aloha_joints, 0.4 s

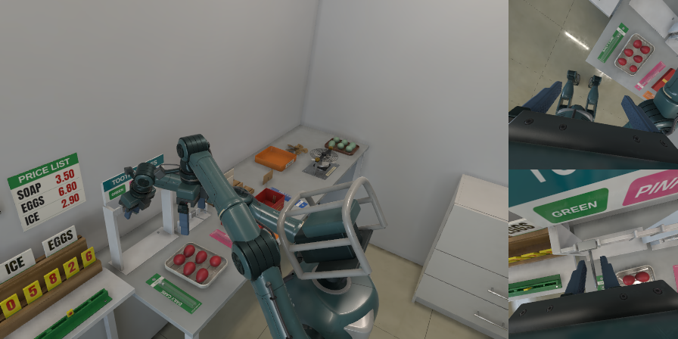R joints 107 7 -86 26 76 -88 -142, 706 -203 264, 40 -15 -90, -34 -94 0, 26. L joints 151 -14 -135 39 -12 110 -138, 415 -43 437, 0 0 -100, 0 -100 0, 110. Torso joints 296. Base. Camera 123 682 1040, 16 -85 -50, -97 -23 8
[2.635, -0.252, -2.356, 0.686, -0.202, 1.917, -2.410, 1.00, 1.861, 0.131, -1.503, 0.459, 1.330, -1.528, -2.484, 0.24, 0.296, 0.000, 0.000, 0.000]

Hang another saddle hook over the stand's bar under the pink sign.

[2.635, -0.252, -2.355, 0.686, -0.202, 1.917, -2.410, 1.00, 1.877, 0.194, -1.495, 0.608, 1.330, -1.571, -2.405, 0.24, 0.296, 0.000, 0.000, 0.000]
